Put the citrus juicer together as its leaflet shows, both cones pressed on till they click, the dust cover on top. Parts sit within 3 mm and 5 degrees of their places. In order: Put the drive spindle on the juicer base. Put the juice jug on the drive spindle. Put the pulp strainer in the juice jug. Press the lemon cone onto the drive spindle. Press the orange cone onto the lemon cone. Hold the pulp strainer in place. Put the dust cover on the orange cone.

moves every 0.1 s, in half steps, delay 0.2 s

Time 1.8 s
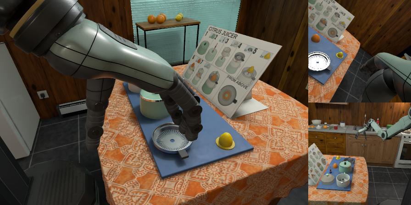C533 R492544304500600500595500531115t519487648i527625649m505626650r484626645e404506347

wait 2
Ri501500500m501500500r500488501
Ri502500500m502500500r500451492
Ri503500500m502500500r502430465
Rm502500500r503441438
Rr504473445
hold
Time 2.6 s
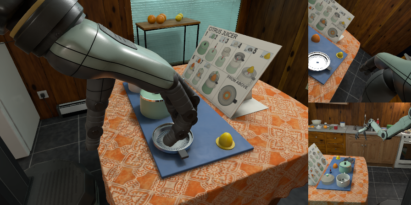C533 R492544304500600500595500531115t519487648i529625649m507626650r483575635e404506347

Rr500500491
Ri500499500
R504504516t500504501i500494501m500496500
R509510538500502500500t500507501i500491501m500493500
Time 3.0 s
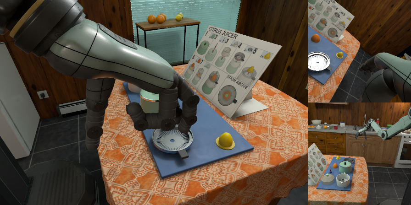C533 R492544304500600500595500531115t519487647i530625649m508626650r487548580e404506347

R516518568500504500500t500510501i500489500m500490500
R523524593500506500500t500510500i500490500m500490500
R527528609500506500500t500510500i500490500m500489500
R529528613500506500500t500510500i500490500m500489500
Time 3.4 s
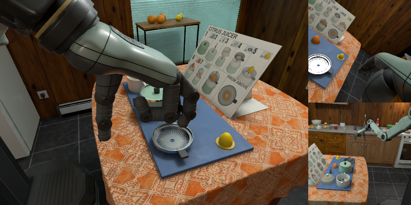C533 R494546312500600500596500530104t520494649i530615650m508619650r487548580e403511352

R529530613500506500500t500511500i500489500m500489500
R527530611500506500500t500511500i501489500m500489500
R527530613500506500500t500511500i501489500m500489500
R527528613500506500500t500510500i500489500m500489500
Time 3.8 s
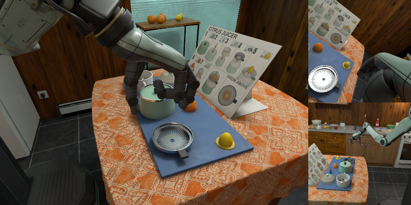C533 R500552337500600500597500525077t520507649i530602650m508605650r487548580e402520367

R529528613500506500500t500510500i500489500m500489500
R529528613500506498500t500509500i500489500m500489500
R527530613502506498500t500509500i500494500m500489500
R527530613502506500500t500510500i500494500m500495500
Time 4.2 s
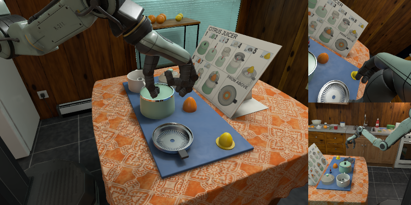C533 R506559362499600499598501520050t520520649i531587650m508591650r487548580e401525380

R529530613500506500500t500509500m500495500
R529530611500506498500t500504499i500495499m500497499
R527528611500506498500t501515496i499490498m500489497r500500497
R527528613500506498500t500501500i499500500m500498500r499500500
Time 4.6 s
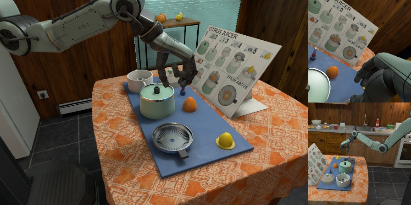C533 R513566387499600500599501515029t520532649i531579650m508581650r487548580e401526392

R529528613500506498500t500508498i499497499m500497499r500500499
R529528613500506498500t499494502i500505501m500504502r500500502
R527526609500506498500
R527526605502506498500i501504501
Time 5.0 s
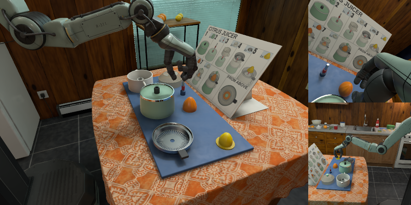C533 R520573415500600499600500509015t520540647i530574649m508575649r486548579e406524405

R520530581
R511534548500502500500
R507526518
R502510504
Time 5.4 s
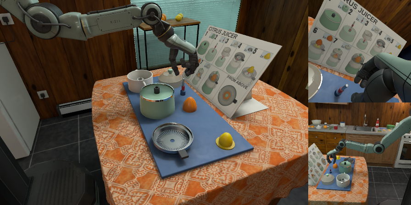C533 R525580436499600500600501506024t519535649i531578650m508577650r487548580e411519413

hold
hold
R502502500t500501500i500499500m500499500
R506520504i500498500
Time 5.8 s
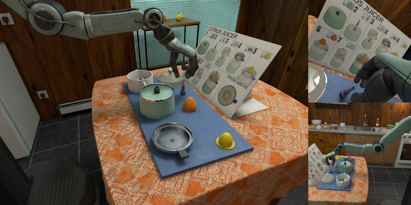C533 R525582437499600500600501506024t519535649i531578650m508577650r487548580e412518414

R510540508
R508552506t500501500i500499500
R504556502
R500548500
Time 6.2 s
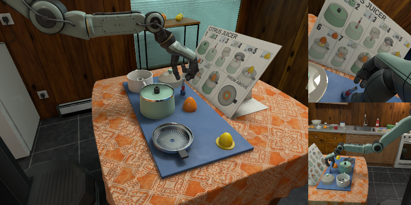C533 R527588438499600500600501506022t519536649i531576650m508577650r487548580e415515415

R498536500
R498518500
R500506500
hold
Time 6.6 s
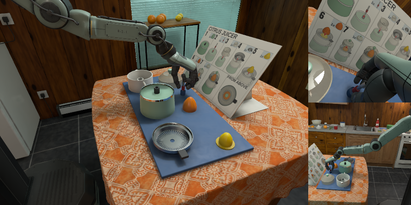C533 R527598438499600500600501506021t519536649i531576650m508577650r487548580e418513415

hold
Rt500502500i500498500m500498500
Rt500505500i500495500m500494500
Ri500495500
Rt500505500i500494500m500494500
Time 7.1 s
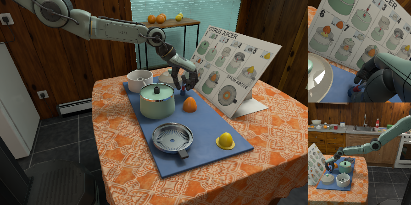C533 R527598438500600500600500506020t519537649i531576650m508576650r487548580e418513415

Rt500504500i500494500m500494500
Rt500504500i500494500m500494500
Rt500499500i500499500m500494500
Rt500504499i499498499m500499499r500500499
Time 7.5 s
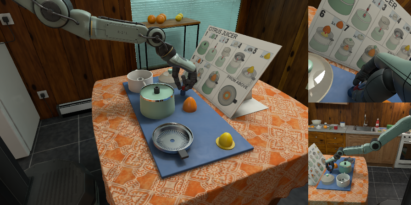C533 R527598438500600500600500506008t519542649i531569650m508569650r487548580e418513415

Rt501509497i499497498m500498498r500500497
Rt500507498m500500498r500500496
R500496500i499497499
R500482500m500498499r500500497
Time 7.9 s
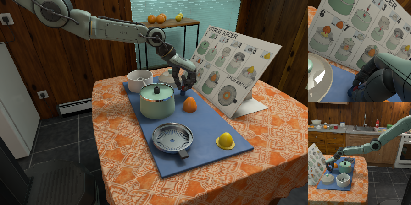C533 R527598438500600500600500506006t519542649i531568650m508566650r487548579e418513415

R500468500r500501497
R500454500
R498444498t501505499r500501498
R490436490r500501498
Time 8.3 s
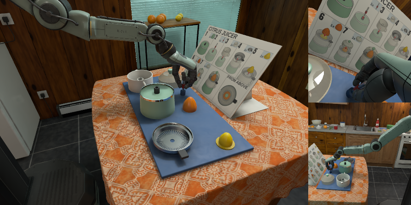C533 R527593438500600500600500506006t519543649i531568650m508567650r487549574e415515415

R481432483500500500500t501506499m500497499r500501498
R469436471t501507498i500496499r500501498
R455448455r500501498
R444460448
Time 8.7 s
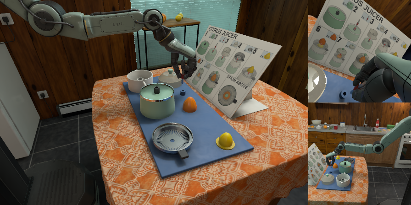C533 R524579436501600500600499505006t519543649i531568650m508567650r486550571e408522412

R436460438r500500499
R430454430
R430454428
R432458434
